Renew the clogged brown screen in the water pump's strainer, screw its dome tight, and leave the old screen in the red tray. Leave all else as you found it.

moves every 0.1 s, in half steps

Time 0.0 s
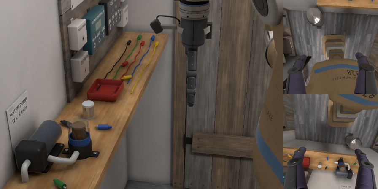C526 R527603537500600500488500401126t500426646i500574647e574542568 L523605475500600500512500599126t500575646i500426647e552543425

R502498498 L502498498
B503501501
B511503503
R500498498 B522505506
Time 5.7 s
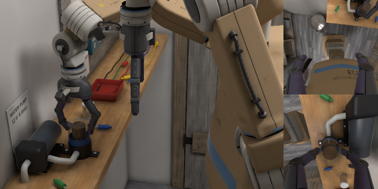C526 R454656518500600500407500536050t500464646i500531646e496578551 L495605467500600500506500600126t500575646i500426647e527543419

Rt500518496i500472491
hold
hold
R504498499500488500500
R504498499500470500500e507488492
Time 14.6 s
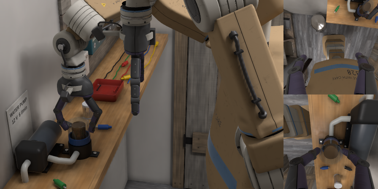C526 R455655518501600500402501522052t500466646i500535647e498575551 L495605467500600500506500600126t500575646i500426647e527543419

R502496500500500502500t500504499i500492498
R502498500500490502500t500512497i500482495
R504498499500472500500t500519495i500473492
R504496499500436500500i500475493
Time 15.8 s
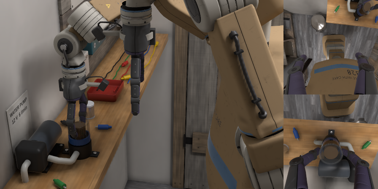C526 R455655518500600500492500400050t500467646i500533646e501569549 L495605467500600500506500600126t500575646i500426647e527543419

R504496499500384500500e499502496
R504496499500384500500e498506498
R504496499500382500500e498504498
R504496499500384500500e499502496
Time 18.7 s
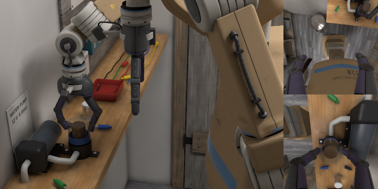C526 R455654518500600500403500522053t500466646i500535647e506564545 L495605467500600500506500600126t500575646i500426647e527543419

R502498500500522500500t500494500i500505500
R504498499500542500500i500505500
R504498499502572500500i500503500
R502498500500598500500t500499500
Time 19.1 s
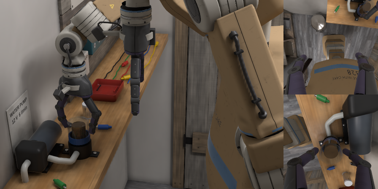C526 R455654518500600500414500552064t500459646i500540647e504565546 L495605467500600500506500600126t500575646i500426647e527543419

R502498500500610500500
R502498502500614500500
R502496500500614500500
R504496499500612500500
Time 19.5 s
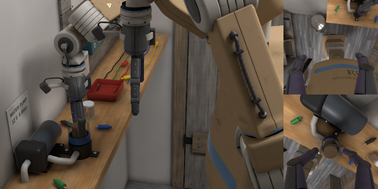C526 R455654518500600500479500598064t500459646i500540647e502568549 L495605467500600500506500600126t500575646i500426647e527543419

R504498499502614500500
R504498499502614500500
R502498500500614500500
R504498499500610500500
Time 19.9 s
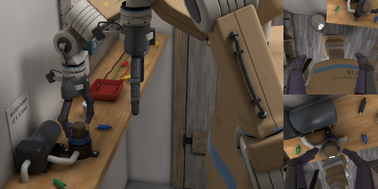C526 R455654518500600500559500580064t500459646i500540647e499573550 L495605467500600500506500600126t500575646i500426647e527543419

R504498499500612500500e495506497
R504498499500612500500e500498492
R504496499500612500500e500498492
R502498500500612500500e499502496
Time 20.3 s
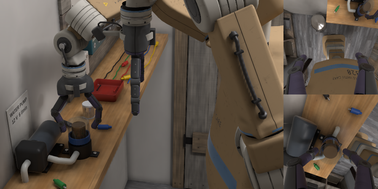C526 R455654518500600500599500511064t500459646i500540647e499573551 L495605467500600500506500600126t500575646i500426647e527543419

R502498500500614500500e499500494
R502498500500614500500e499502494
R502496500500616500500
R504498499500614500500e497504497
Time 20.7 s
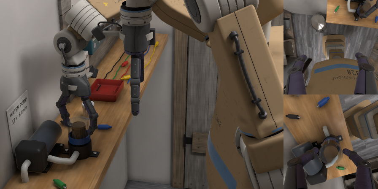C526 R455654518500600500575500434064t500459646i500540647e499574551 L495605467500600500506500600126t500575646i500426647e527543419

R504498499500614500500e499500494
R504496499500612500500e499500494
R502498500500616500500e497504497
R502498500500614500500e499502496
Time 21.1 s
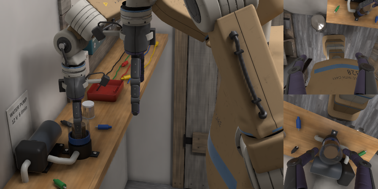C526 R455654518500600500500500400064t500459646i500540647e499573550 L495605467500600500506500600126t500575646i500426647e527543419

R502498500500612500500e499502496
R504498499500612500500e499502496
R504498499500614500500e498504498
R504498499500616500500e498504498
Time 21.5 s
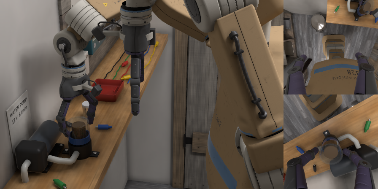C526 R455655518500600500427500432064t500459646i500540647e499573550 L495605467500600500506500600126t500575646i500426647e527543419

R502496500500616500500
R502496500500610500500e496508499
R502498500500594500500e500502498
R504498499500570500500
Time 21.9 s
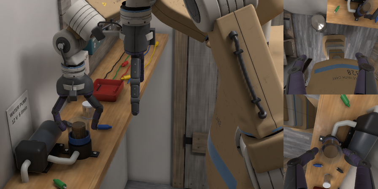C526 R455654518500600500400500503064t500459646i500540647e498574550 L495605467500600500506500600126t500575646i500426647e527543419

R504498499500540500500
hold
hold
hold
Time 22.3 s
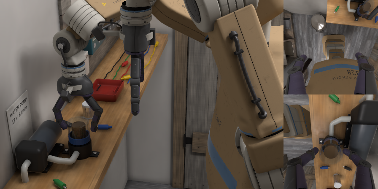C526 R455655518501600500402501520064t500459646i500540647e498575551 L495605467500600500506500600126t500575646i500426647e527543419

R502496500500502502500t500512500i500488500
R502496500500504502500t500505500i500493499
R502498500500504500500i500496500
R504498499500500500500t500504499i500495499
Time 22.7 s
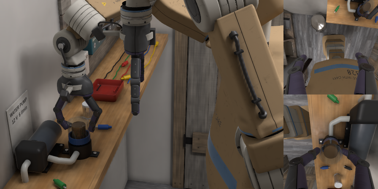C526 R455654518500600500403500523054t500464646i500535647e498575551 L495605467500600500506500600126t500575646i500426647e527543419

R504498499500490500500t500512498i500485497
R502498500500472500500t500518496i500475493
R502496500500438500500t500519495i500472492
R502496500500404500500t500519495
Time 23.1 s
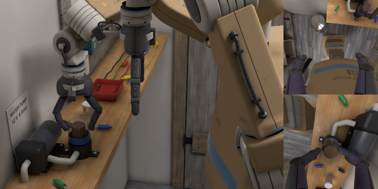C526 R455654518500600500401500490050t500467646i500533646e498574550 L495605467500600500506500600126t500575646i500426647e527543419

R504496499500386500500e512480489
R504496499500384500500
R502496500500384500500
R502496500500382500500
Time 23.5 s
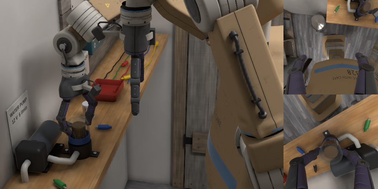C526 R455654518501600500442500419050t500467646i500533646e501570549 L495605467500600500506500600126t500575646i500426647e527543419

R504496499500382500500e505494495
R504496499498384500500e498502500
R502496500498384500500
R502496500500382500500e501500496
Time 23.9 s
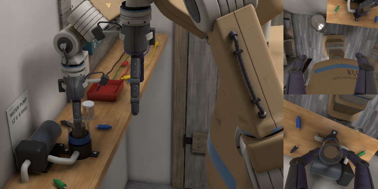C526 R455654518500600500523500403050t500467646i500533646e502568548 L495605467500600500506500600126t500575646i500426647e527543419

R504496499500382502500e495506497
R504496499500382500500e496508499
R504496499500382500500
R504496499500384500500e499500496
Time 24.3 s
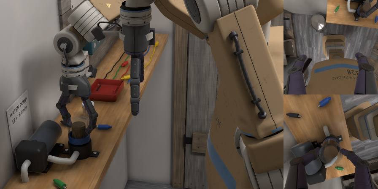C526 R455654518500600500589500454050t500467646i500533646e502568548 L495605467500600500506500600126t500575646i500426647e527543419

R504496499500384500500e496504499
R504496499500384500500e496506499
R504496499500384500500
R504494499500382500500e499502496
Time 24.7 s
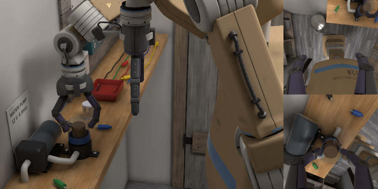C526 R455654518500600500593500538050t500467646i500533646e502568548 L495605467500600500506500600126t500575646i500426647e527543419

R504494499500386500500
R504494499500386500500e498504498
R504494499500384500500
R504494499500384500500e498504498
